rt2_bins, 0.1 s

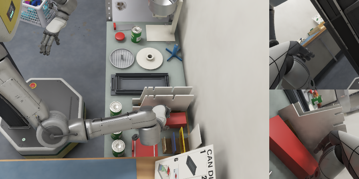R 721 -296 62, 54 10 -83, 0 99 12, 42, tips 12 11 134, 16 91 136, 6 47 80, -11 43 71. L 173 88 89, -19 -41 -89, 36 82 -45, 104, tips 9 10 133, 25 -112 135, 7 -113 135, -11 -113 131. Base. Camera 508 -772 1188, 6 49 -87, 100 -3 5

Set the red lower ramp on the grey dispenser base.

0 128 130 123 128 128 128 151 128 128 128 128 126 128 128 128 128 128 128 128 128 128 128 128 128 128 0 128 128 128 128 128 128 128 128 128 128 128 128 128 128 128
